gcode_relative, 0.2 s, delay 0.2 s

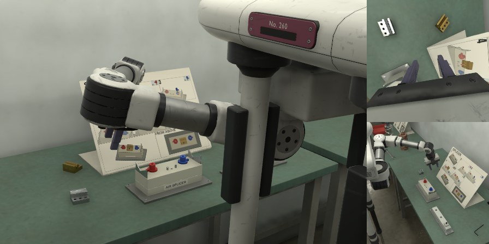R 682 222 128, 27 18 -95, 96 -4 27, 49. Base. Camera -458 577 595, 84 -43 -33, -45 -89 2

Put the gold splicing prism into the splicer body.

G91 G1 X25.2 Y24.1 Z-11.9 A-7.2 B0.1 C6.6 S49.4
